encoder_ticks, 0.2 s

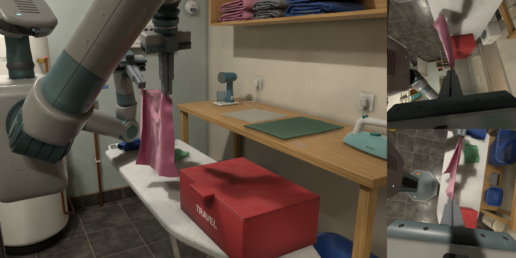R joints 152 36 -115 120 -40 68 -21, 419 -95 1226, 8 24 -97, 100 -1 8, 2. L joints 58 22 7 130 -67 107 -172, 420 132 1220, 3 -90 -43, 100 3 0, 2. Torso joints 665. Base. Camera 37 -1008 1369, 44 86 -25, 89 -46 -2
3776,2455,738,3412,1590,2820,1809,2,2707,2298,2129,3527,1287,3264,91,2,665,0,0,2048

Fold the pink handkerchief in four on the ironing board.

3776,2451,740,3405,1593,2824,1807,3,2703,2300,2129,3527,1284,3263,96,0,665,0,0,2048
